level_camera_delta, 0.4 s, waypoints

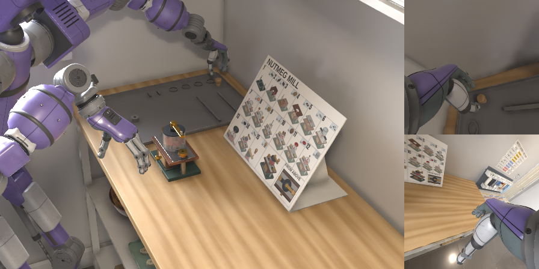R -188 856 1241, 0 100 0, 94 0 -35, 96, tips 15 -12 123, 21 106 124, 4 106 125, -13 107 122. L 52 1054 2099, 0 100 0, -71 0 -70, 38, tips 15 -21 125, 24 -73 125, 7 -73 125, -10 -40 66. Base. Camera 1120, 0 54 84, 100 0 0

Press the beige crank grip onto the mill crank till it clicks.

R501500500 L505530495500500500481t500489500i500510500m500511500r500500500 B500500500
